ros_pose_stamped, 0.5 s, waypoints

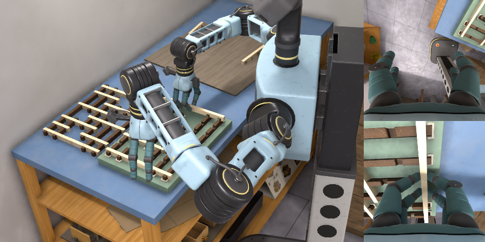R 391 -211 857, 0 0 -100, -37 -93 0, 5, tips 19 -11 130, 19 10 131, -19 11 130, -19 -10 131. L 342 329 1086, 0 0 -100, 0 -100 0, 112, tips 19 65 131, 19 -65 131, -19 -65 131, -19 65 131. Base. Camera -12 1232 1911, 23 -77 -60, -97 -24 -6
right_pose: {position: {x: 0.3909, y: -0.2115, z: 0.8567}, orientation: {x: -0.982, y: 0.189, z: -0.001, w: 0.001}}
right_gripper: {position: 0.0051}
right_thumb: {thumb_x: 0.0187, thumb_y: -0.0114, thumb_z: 0.1300}
right_index: {index_x: 0.0186, index_y: 0.0099, index_z: 0.1308}
right_middle: {middle_x: -0.0186, middle_y: 0.0113, middle_z: 0.1303}
right_ring: {ring_x: -0.0186, ring_y: -0.0100, ring_z: 0.1305}
left_pose: {position: {x: 0.3416, y: 0.3294, z: 1.0858}, orientation: {x: -1.000, y: 0.000, z: 0.001, w: 0.000}}
left_gripper: {position: 0.1117}
left_thumb: {thumb_x: 0.0186, thumb_y: 0.0651, thumb_z: 0.1311}
left_index: {index_x: 0.0186, index_y: -0.0650, index_z: 0.1311}
left_middle: {middle_x: -0.0186, middle_y: -0.0650, middle_z: 0.1311}
left_ring: {ring_x: -0.0186, ring_y: 0.0651, ring_z: 0.1311}
base: {forward: 0.0000, left: 0.0000, turn_left: 0.000}

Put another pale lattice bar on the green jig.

right_pose: {position: {x: 0.3905, y: -0.2113, z: 0.8412}, orientation: {x: -0.982, y: 0.188, z: -0.001, w: 0.002}}
right_gripper: {position: 0.0000}
right_thumb: {thumb_x: 0.0187, thumb_y: 0.0102, thumb_z: 0.1187}
right_index: {index_x: 0.0186, index_y: -0.0247, index_z: 0.1075}
right_middle: {middle_x: -0.0186, middle_y: -0.0217, middle_z: 0.1081}
right_ring: {ring_x: -0.0186, ring_y: 0.0236, ring_z: 0.1073}
left_pose: {position: {x: 0.3415, y: 0.3296, z: 1.0858}, orientation: {x: -1.000, y: 0.000, z: 0.001, w: 0.000}}
left_index: {index_x: 0.0186, index_y: -0.0651, index_z: 0.1310}
left_middle: {middle_x: -0.0186, middle_y: -0.0651, middle_z: 0.1311}
left_ring: {ring_x: -0.0186, ring_y: 0.0651, ring_z: 0.1310}
base: {forward: 0.0001, left: 0.0000, turn_left: 0.000}
